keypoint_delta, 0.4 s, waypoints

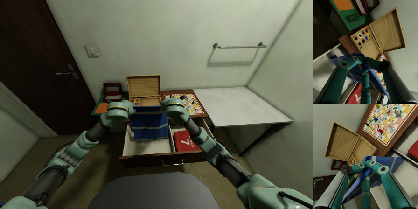R 60 440 514, -7 59 80, 5 80 -59, 0, tips 0 -3 147, 6 4 149, -11 8 148. L -176 441 492, -7 60 80, -5 -80 60, 2, tips 0 4 147, 8 -8 147, -10 -6 147. Base. Head -5 40. Camera 847, 0 65 76, 100 0 0

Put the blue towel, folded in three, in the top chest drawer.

R502520481498466529504551459t500533473i457476452m541474459 L502520481496471524501542464t500466473i462526460m538523461 B500500500
